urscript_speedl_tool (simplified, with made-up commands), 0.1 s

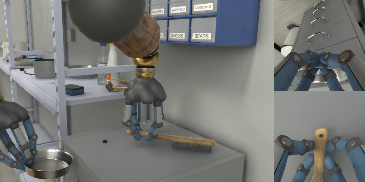R 25 307 811, -1 100 0, 80 1 60, 27, tips 0 -23 177, 24 3 178, 0 23 178, -24 -2 177. L -310 356 713, 41 91 -2, -68 31 66, 4, tips 0 12 178, 11 0 179, -1 -11 179, -10 -1 179. Camera 350, 0 21 98, 100 -1 0

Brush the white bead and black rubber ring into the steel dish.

right: speedl(in_tool([0.005, -0.002, -0.002, 0.00, 0.00, -0.71]), a=5)
right: rq_move(240)
right: set_thumb([0.000, 0.000, 0.000])
right: set_index([0.000, 0.000, 0.000])
right: set_middle([0.000, 0.000, 0.000])
right: set_ring([0.000, 0.000, 0.000])
left: speedl(in_tool([0.000, 0.000, 0.000, 0.00, 0.00, 0.00]), a=5)
left: rq_move(255)
left: set_thumb([0.000, 0.000, 0.000])
left: set_index([0.001, -0.011, 0.010])
left: set_middle([0.000, 0.000, 0.000])
left: set_ring([0.000, 0.000, 0.000])
